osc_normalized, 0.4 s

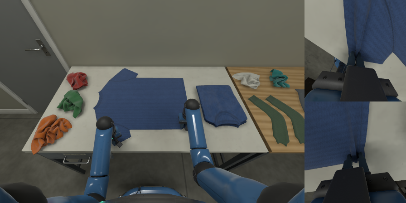R 520 -208 834, 0 0 -100, -1 -100 0, 22. L 413 222 835, 0 0 -100, 53 -85 0, 7. Base. Head 0 52. Camera 103 0 1625, 62 0 -79, 0 -100 0

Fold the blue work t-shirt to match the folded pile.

[0.003, 0.030, 0.000, 0.005, 0.004, 0.000, 0.68, 0.017, -0.025, 0.006, 0.000, 0.001, 0.001, 0.86, 0.000, 0.000, 0.000, 0.000, 0.000]
